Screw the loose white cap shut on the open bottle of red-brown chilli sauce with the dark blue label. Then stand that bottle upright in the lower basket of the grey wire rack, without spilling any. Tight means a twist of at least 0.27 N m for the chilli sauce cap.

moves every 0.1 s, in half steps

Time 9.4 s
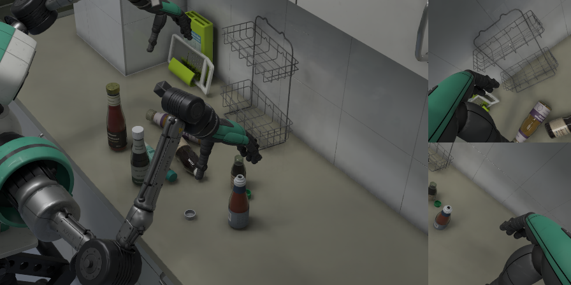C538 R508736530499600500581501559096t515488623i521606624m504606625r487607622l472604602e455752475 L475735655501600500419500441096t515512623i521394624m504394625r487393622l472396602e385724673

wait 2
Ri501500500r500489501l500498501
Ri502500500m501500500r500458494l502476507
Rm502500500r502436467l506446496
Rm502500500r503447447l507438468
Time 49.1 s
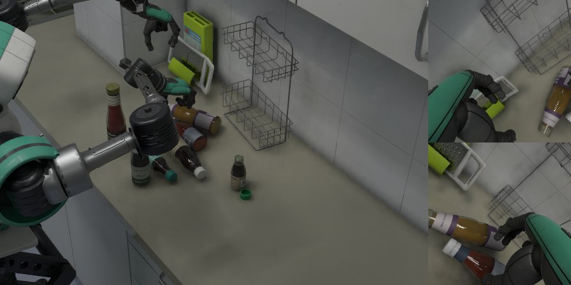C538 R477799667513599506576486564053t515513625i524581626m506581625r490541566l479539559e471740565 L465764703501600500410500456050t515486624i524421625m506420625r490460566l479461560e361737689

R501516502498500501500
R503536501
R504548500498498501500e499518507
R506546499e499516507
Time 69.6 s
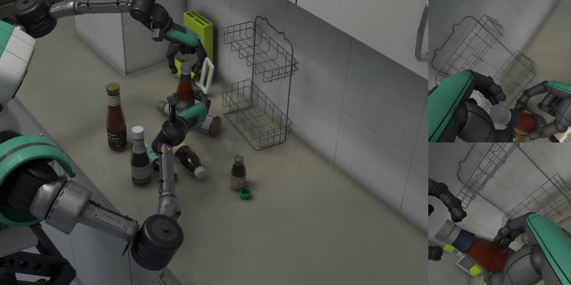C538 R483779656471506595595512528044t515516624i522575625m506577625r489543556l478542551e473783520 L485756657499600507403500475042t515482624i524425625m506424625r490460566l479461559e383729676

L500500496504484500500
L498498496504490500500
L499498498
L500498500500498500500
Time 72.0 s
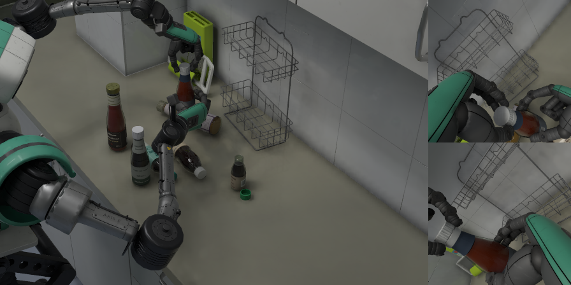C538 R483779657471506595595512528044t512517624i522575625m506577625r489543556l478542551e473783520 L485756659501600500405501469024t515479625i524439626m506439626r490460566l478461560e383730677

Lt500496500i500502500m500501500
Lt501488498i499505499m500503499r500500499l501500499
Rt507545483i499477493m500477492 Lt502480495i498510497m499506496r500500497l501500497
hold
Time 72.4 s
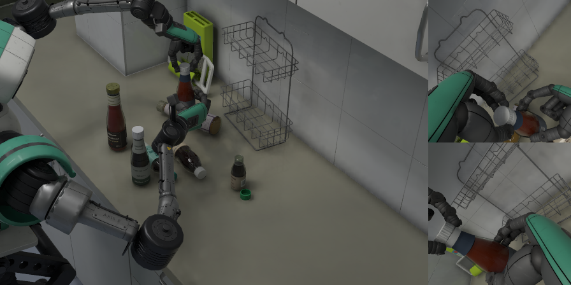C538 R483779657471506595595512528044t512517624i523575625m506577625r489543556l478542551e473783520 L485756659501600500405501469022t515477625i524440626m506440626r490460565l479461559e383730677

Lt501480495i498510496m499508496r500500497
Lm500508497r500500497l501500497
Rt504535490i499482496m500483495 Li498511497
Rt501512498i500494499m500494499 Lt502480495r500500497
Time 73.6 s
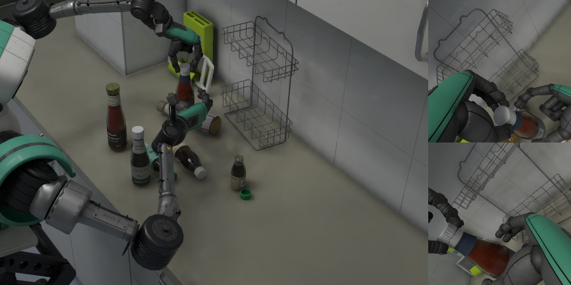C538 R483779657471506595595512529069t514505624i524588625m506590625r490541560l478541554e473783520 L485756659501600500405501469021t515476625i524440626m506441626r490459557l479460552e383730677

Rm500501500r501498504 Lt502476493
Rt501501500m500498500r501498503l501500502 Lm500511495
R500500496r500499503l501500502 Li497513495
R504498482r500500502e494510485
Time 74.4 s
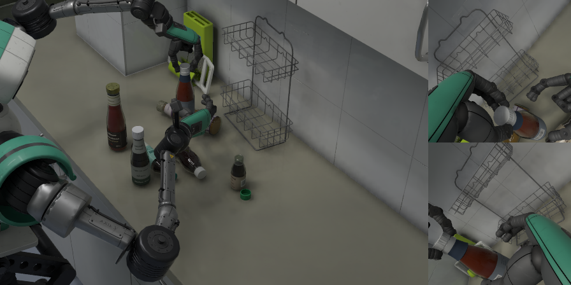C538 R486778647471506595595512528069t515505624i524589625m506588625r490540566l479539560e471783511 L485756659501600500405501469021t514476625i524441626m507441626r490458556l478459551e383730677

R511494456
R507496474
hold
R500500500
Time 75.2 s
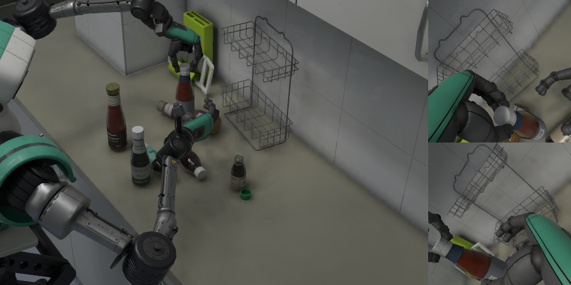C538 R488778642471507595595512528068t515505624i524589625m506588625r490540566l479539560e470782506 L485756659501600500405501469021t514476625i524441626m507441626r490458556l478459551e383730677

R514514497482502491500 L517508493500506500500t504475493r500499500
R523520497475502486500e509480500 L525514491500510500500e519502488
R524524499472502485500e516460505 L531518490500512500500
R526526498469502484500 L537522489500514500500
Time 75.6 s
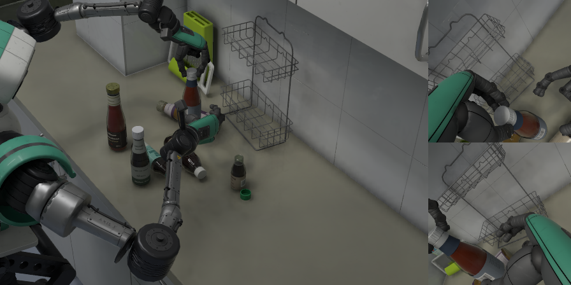C538 R491783642472523593596509526068t515505624i524589625m506588625r490540566l479539560e472777507 L490759658501600500403500475021t515477625i524440626m507441626r490457556l478459551e386731675

R528524497469502484500 L542530485500516500500
R523528497470502486500 L540536486500518500500
R521524498473502487500 L536542488499518498500
R518520500476502488500 L526546493499516498500
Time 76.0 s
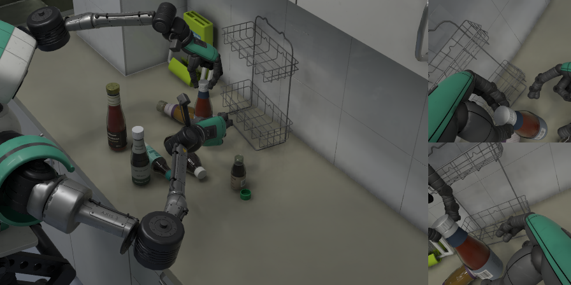C538 R498790641478546586597503523068t515505624i524589625m506588625r490540566l479539560e475770509 L499768655500600499401500488021t515477625i524440626m507441626r490457556l478459551e393736671

R516516501478502489500 L517548493502514499500
R512514501482502491500 L509544495502510499500
R511510499486502494500 L505540497500508500500
R506506499491500496500 L502536499499506498500
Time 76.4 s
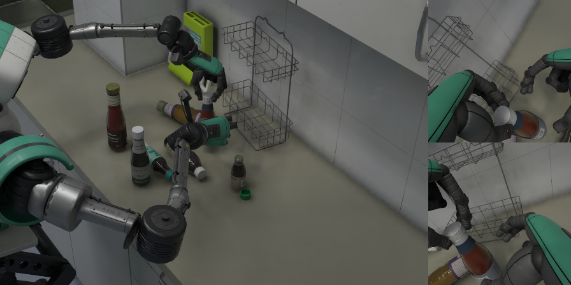C538 R500793641482557580598501522068t515505624i524589625m506588625r490540566l479539560e476769512 L501778655500600499400500495021t515477625i524440626m507441626r490457556l478459551e394742671

L502532499
L499528498e500506504
L499522498
L497518499500500500500
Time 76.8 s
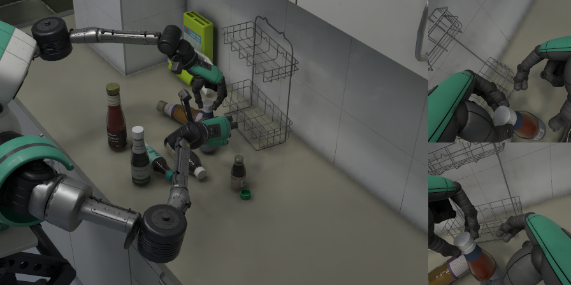C538 R501793641482558580597500522068t515505624i524589625m506588625r490540566l479539560e477769512 L501784655501600499400501496021t515477625i524440626m507441625r490457556l478459551e394744672

R499498498 L498512501
hold
L499500498
hold
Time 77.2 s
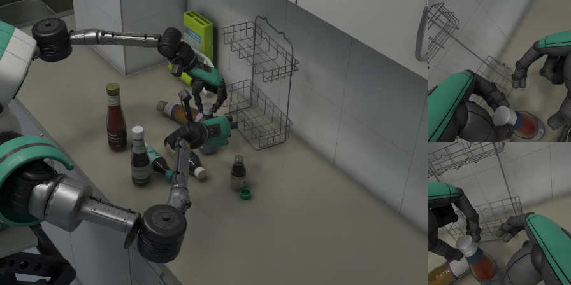C538 R501793641482558580597500522068t515505624i524589625m506588625r490540566l479539560e477769512 L501785655501600499400501496021t515477625i524440626m507441625r490457556l478459551e394745672

hold
hold
hold
L498494501
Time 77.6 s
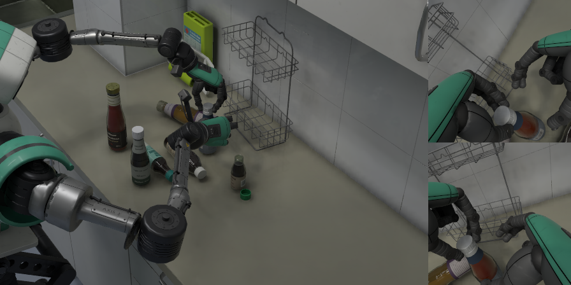C538 R501793641482558580597500522068t515505624i524589625m506588625r490540566l479539560e477769512 L501786655501600499400501496021t515477625i524440626m507441625r490457556l478459551e394745672

hold
hold
L499496498
hold
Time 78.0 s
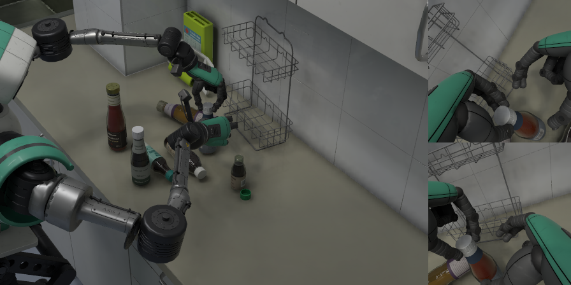C538 R501793641482558580597500522068t515505624i524589625m506588625r490540566l479539560e477769512 L501785655501600499400501496021t515477625i524440626m507441625r490457556l478459551e394745672

hold
R496506509t500502500 Lt501487498i499507498m499505498
R494514519t500510500i500496500m500496499r500500499l500500499 L499496498500498500500t499500500i500501500m500501500
R492520529t500504500i500498500m500498500r499500500l501500500e503508528 Lt500501500i500499500m500499500
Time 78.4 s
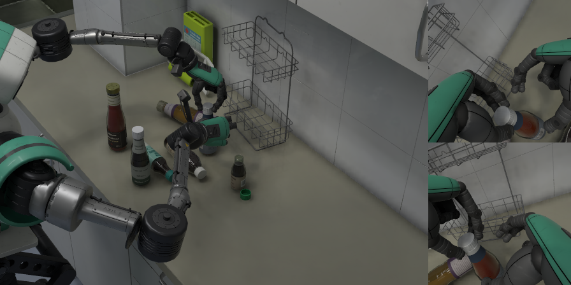C538 R500795643482558580597500523062t515510624i524587625m506586625r490540566l478539559e477770514 L501785654501600499400501495023t515478625i524440626m507440626r490457556l478459551e394745672

R492522531t500507500i500497500m500497500r499500500e503508532 L498498501500502500500t500501500i500498500m500498500
R490522532501500502500t500498500r500500501 Lt501501499i500498499m500498499
R491526530 Lt500502499i500497499m500497499
R494520528 L496498497t500506499i499489499m500489499r500502503l500500502
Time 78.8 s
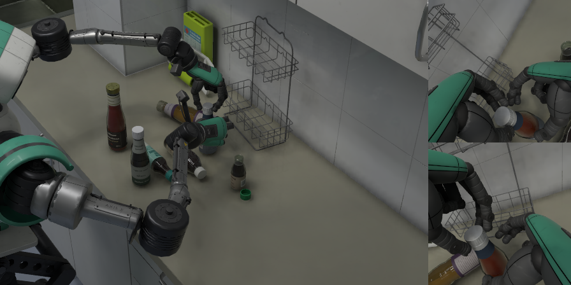C538 R498800650481557580597501523060t515510624i524585625m506585625r490540566l479539560e477772520 L501785655501600499400501497028t515480624i524437625m507437625r490457556l478459551e394745672

R494518523 L495498496t500505500i499488500m500487500r500503504l500501503
R494514519500502500500 L494498497t500501500r500502507l501502506
R495510516 L494500497t500497500m500496500l500501504
Li500499500r500500504
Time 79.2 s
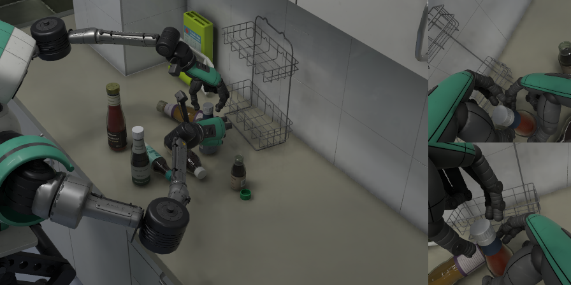C538 R497802654482557580598501522061t515509624i524585625m506585625r490540566l479539560e477775524 L500785654501600499400501497041t515482624i523426625m507425625r490459563l478460556e393745673

R499502503 Lr500500502l500500502
Lr500500502
Lr500500502
Ll501500502
hold
hold
L500500500
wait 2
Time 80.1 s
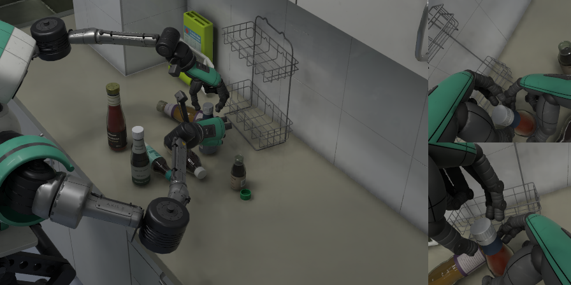C538 R497803654482557580598501522061t515509624i524585625m506585625r490540566l479539560e477775524 L500785654501600499400501497040t515481624i523426625m507425625r490460566l479460559e393745673

Rt500505500i500495500m500495500 L500500500
hold
Rt500505500i500495500m500495500
Rt500504500i500495500m500500499
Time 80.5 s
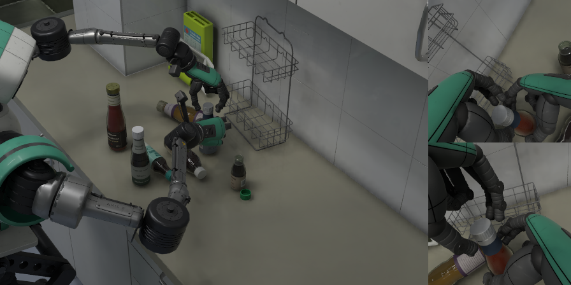C538 R497803654482557580598501522051t515514624i524580625m506581625r490540566l479539560e477775524 L500785654501600499400501497040t515481624i523426625m507425625r490460566l479460559e393745673

Rt500504500i500495500m500501500
Rt500504500i500495500
Rt500504500i500495500
Ri500500499
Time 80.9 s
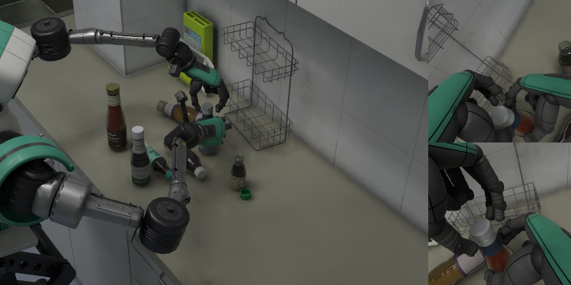C538 R497803654482557580598501522045t515519624i524575626m506582625r490540566l479539560e477775524 L500785654501600499400501497040t515481624i523426625m507425625r490460566l479460559e393745673

Rt500503500i500501500
Rt499503500
Rt499503500
Rt500503500
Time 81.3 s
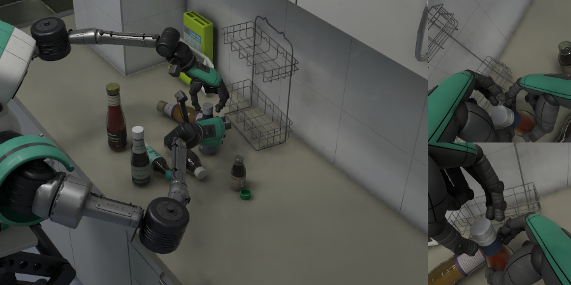C538 R497803654482557580598501522043t515521624i524577625m506582625r490540566l479539560e477775524 L500785654501600499400501497040t515481624i523426625m507425625r490460566l479460559e393745673

R500500500t500503500
Rt501506499i500496499m500496499r500500499
Rt502523494i499487498m500488498r500500497l500500498
Rt504537485i498479495m499480494l500500497
Rt504541482i498478494m499479494r500500497l501500497
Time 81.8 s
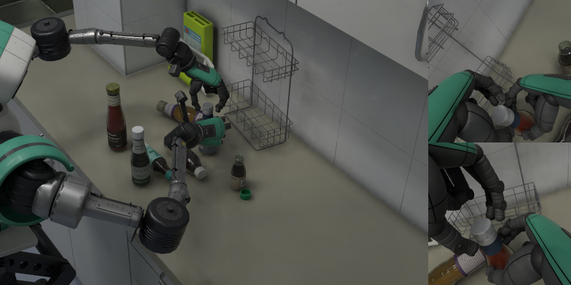C538 R497803654482557580598501522037t516525624i524575625m506579625r490540564l479539558e477775525 L500785654501600499400501497040t515481624i523426625m507425625r490460566l479460559e393745673

Rt504541482i497477494m499478494r500500497l501501497
Rr500500497
Rr500500497l500500498
Ri498477494r500500497l500500498
Lt500498500i500503500m500502500
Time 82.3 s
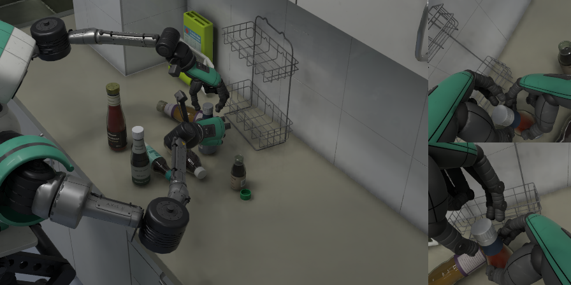C538 R497803654482557580598501522036t516525624i524574625m506579625r490540560l479539554e477775525 L500785654501600499400501497040t515481624i523426625m507425625r490460566l479460559e393745673

Rr500501497l500501498 L500500500500498500500t500492500i500508500m500508500
L498500501t500488500i500512500m500512500
Lt500489500i500510500m500511500
Rt504541481r499501499l500501499 Lt501491498i500505499m499504499r500500499
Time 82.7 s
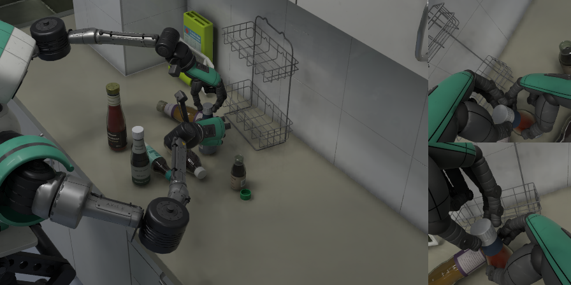C538 R497803654482557580598501522036t516525624i524574625m506579625r490541557l479540552e477775525 L500785654501600499400501496023t515473625i524436626m507433626r490460566l479460559e393745673

L500500500500502500500t502476491i498510496m499511494r500500497l500500498
Lt504463482i497517492m499518490
Rr500501499l500501499 L500498500500506500500t503470487i498515494m499516492r500500497l501500497
L500498500500516500500t502474490i498512496m499514494r500500497
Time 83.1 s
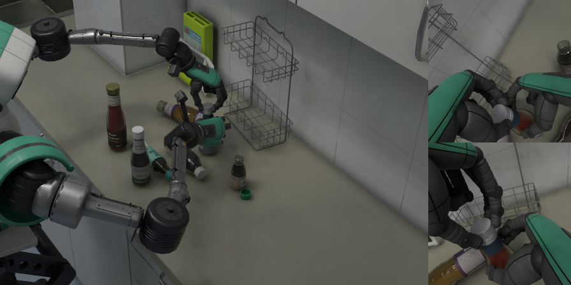C538 R497803654482557580598501522036t516525624i524574625m506579625r490542556l478542551e477775524 L500785654501600500400501499020t516470623i524437624m506433625r490460563l479460557e393745673

L500498500500542500500t503471487i498514495m499516493l501499498
L500498500500562500500t502471488i498513495r500500497l500500498
L501498502499548498500t501473489m500515494l500500498
L500498500499522498500t498473489r500499497l500500498
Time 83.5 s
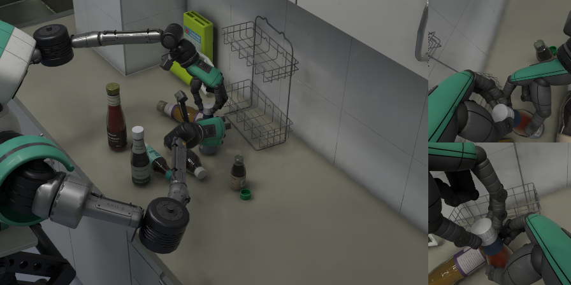C538 R497803654482557580598501521036t516525624i524574625m506579625r490542556l478542551e477775524 L500786654501600499405501530019t521470623i523436625m506435624r490460560l479460554e394749672

Lt497469486i498516494m500515493r500499497l500499498
Lt496465483i498518493m500517492l500499498
Lt496464482i498519493r500499498l500499498
hold
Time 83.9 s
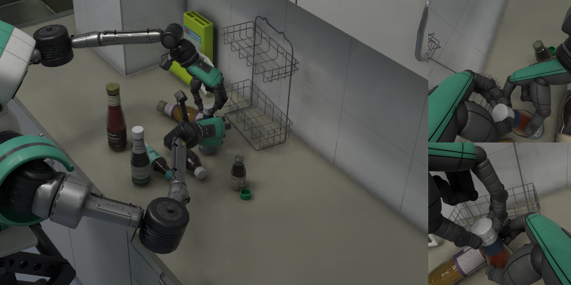C538 R497802654482557580598501521036t516525624i524574625m506579625r490542556l478542551e477775525 L500786654501600499405501530018t521469623i525437624m507435624r490459557l478459552e395749672

L500498500500506500500r500499499l500499499
Rt502541481r500501500 L498498501500530500500
L498498501502552499500t495465483i496517494r499499499
L499498498500544500500t493467484
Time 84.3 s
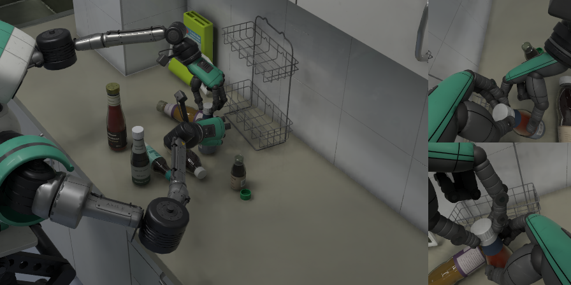C538 R497803654482557580598501521036t517525624i524574625m506578625r490543556l478542551e477775525 L500786655501600499411501546018t523469623i525436625m507435624r490458556l478458551e397751669

L499498498
L499498498500506500500t490468485m499516493r500499500
hold
Lt488469485i497517493m499515493
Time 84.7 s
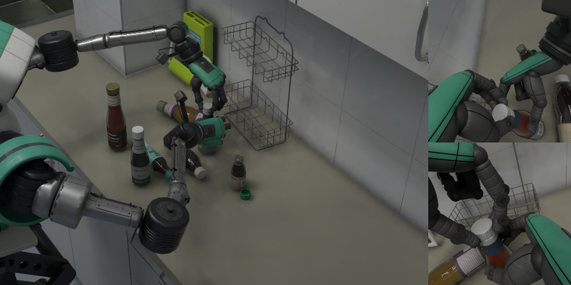C538 R497803654483557580598501521036t517525624i524574625m506578625r490543556l478542551e477775525 L500786654501600499416501554017t523468623i524436625m505436624r490457556l478458551e398751668

Rt500541481i498478494m500480494 L498500501500480500500
L498500501501440502500e467480533
L498500501500426500500t489468485i498517494m501517492
L498500501499452498500t492466484i498518494m501519491
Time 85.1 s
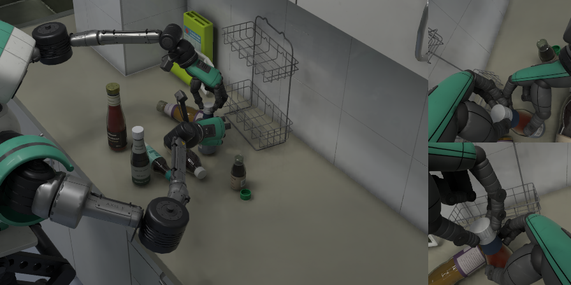C538 R497803654482557580598501521036t517525624i524574625m506578625r490543556l478542551e477775525 L500785654501600500403501525019t515469623i523437624m504433625r490457556l478458551e394748672

hold
Li498515494m501521490
Lt498467484i498514494
Rt499541481 Lt498472488i499511496m500518492
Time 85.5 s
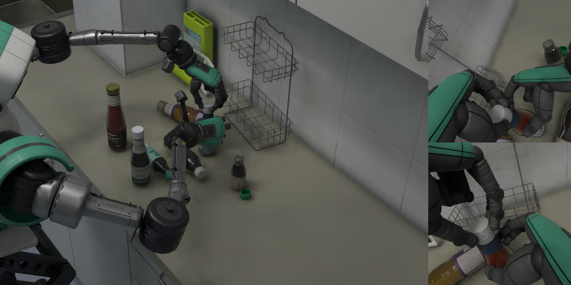C538 R497802654482557580598501521036t517525624i524574625m506578625r490543556l478542551e477775525 L500785654501600499401502517019t513470623i523439624m506433625r490457556l478458551e393747673

L500502500501500502500t498487496i499505498m499508497
L500502500501498502500t499500500i499500500m499500500
Lt500501500i499499500m500499500
L501500502500502500500t499501499i500498500m500498500
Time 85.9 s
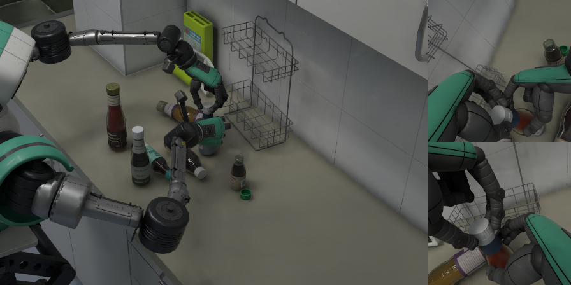C538 R497802654482557580598501521036t515525624i524574625m506579625r490543556l478542551e477775525 L500785654501600500401501516023t514472624i523437624m505432625r490457556l478458551e393747673

L501500502500504500500t499501499i500498500m500497500
Lt499504499i500496500m500495500
L500480500t500511501i500488501m500490501r500500503l500500503
L498456501499500498500t501519501i500481501m501486501r500502506l501502505
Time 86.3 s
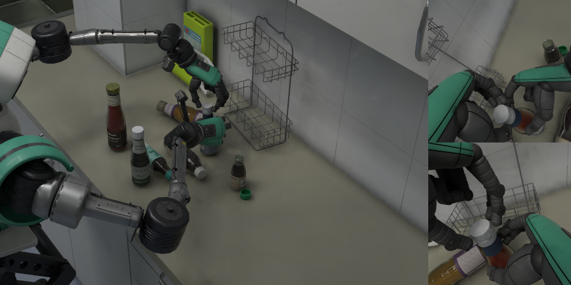C538 R497802654482557580598501522036t514525624i524574625m506579625r490543556l478542551e477775524 L500784654501600500401501517032t513477623i523432625m505427625r490457556l478458552e393747673

L489450522499504498500t501519501i501480501m501483500r500502504l501502506
L474466550500510500500t501518500i500482500m501482499r500502506l500501503
L461494577500516500500t501516500i500483500m501482499l500500502e467504531
L456518588500520500500t501514500m500485500r500501504l500500502e459516535
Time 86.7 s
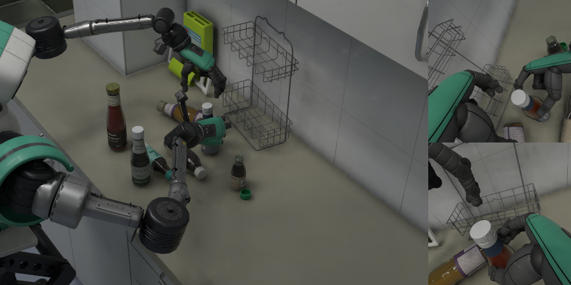C538 R497802654482557580598501522036t512526624i524574625m507580625r490543556l478542551e477775524 L494778665502600500403502525084t515502624i523404626m506402625r490460564l478460557e389745676

R498502501 L454534594499522503500i500492500m500492500r500500502e461524529
R498498501 L454536594499522503500i500496500m500498500
R500490500t505539482 L456534588501522502500r500500501l501501501
R498482501 L458532583501520502500
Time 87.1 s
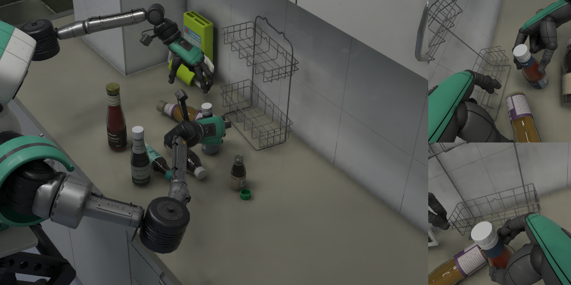C538 R497802654482558580598501522036t511526624i524573625m507580625r490543556l478542551e477775524 L486785681501600500407501538096t515508624i524398626m506398625r490460566l478460559e383751681

R498474501t508539482m499477493 L463528571501518502500
R498466501 L467524562500514500500
R499470498 L473520552502512499500
R499476498t510540482 L478516543501510502500
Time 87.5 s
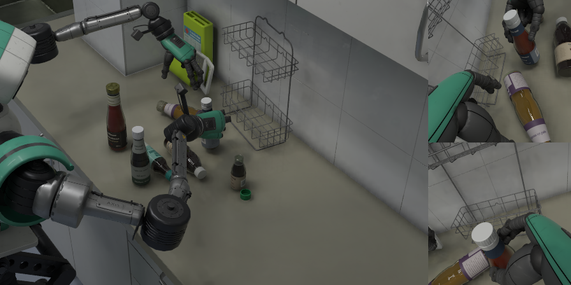C538 R497797654482558580598501522036t510526623i524573625m507580625r490543556l478542551e478773525 L478790696500600500412500548095t515508624i523398626m506398625r490460566l479461559e381754683

R499484498e503486501 L486508525501508502500
L494504510
Rt510540482
hold
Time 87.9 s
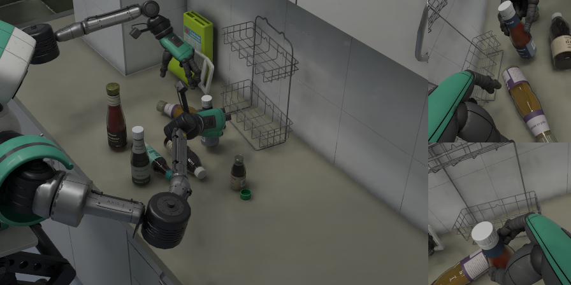C538 R497795654482557580598501522036t511526624i524573625m507580625r490543556l478542551e478771524 L477791698500600500414500551095t515508624i523398626m506398625r490460566l479461559e382754682

hold
R500480500502506499500
R502464499504512495500
R503448501506518495500t509541481i497478493
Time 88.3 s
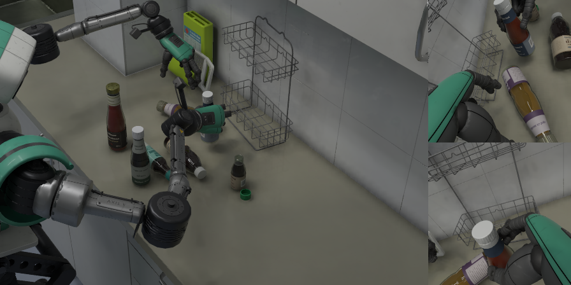C538 R498791654487556582599499517036t513525624i524573625m507579625r490543556l478542551e478771525 L477791698499600500414499551095t515508624i523398626m506398625r490460566l479461559e382754682

R507448501508524494500
R511450503511528494500
R514458506511532494500e501502531
R518466509511534492500e500504538
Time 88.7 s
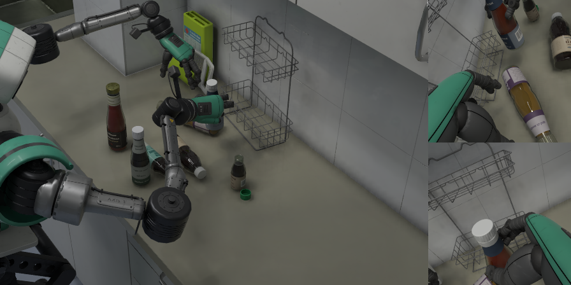C538 R501782655506551586600495496036t516525624i524573625m506578625r490543556l478542551e478772529 L477791698499600500414499551095t515508624i523398626m506398625r490460566l479461559e382754682

R519470510511534492500e498506544
R518474509511534492500e495510546
R518474509511532492500e495506546
R515478508511530492500
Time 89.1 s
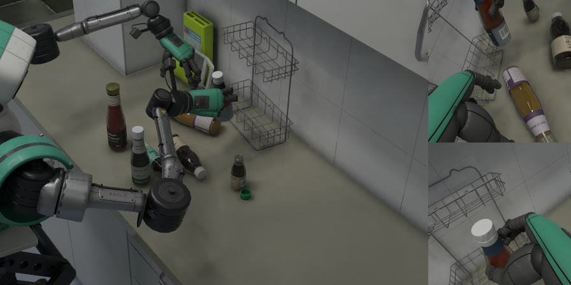C538 R506776657529543586596490473036t516525624i524573625m506578625r490543556l478542551e477773538 L477791698499600500414499551095t515508624i523398626m506398625r490460566l479461559e382754682

R514480506511526494500
R513482507509522495500
R512484505506520495500
R509486504504518495500
